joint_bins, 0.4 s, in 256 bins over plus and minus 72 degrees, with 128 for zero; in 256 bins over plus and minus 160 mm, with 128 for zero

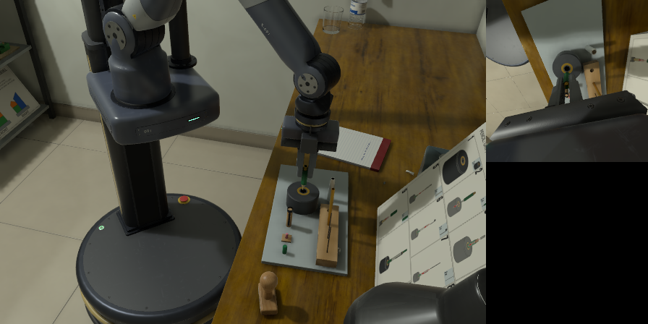R joints -27 48 86 -1 47 66, 481 217 110, 0 -1 -100, 61 79 0, 11. Torso joints 513. Base. Camera 1078 -259 716, -69 38 -61, 47 88 1

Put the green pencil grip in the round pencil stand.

127 131 128 129 126 128 1 128 128 128 128
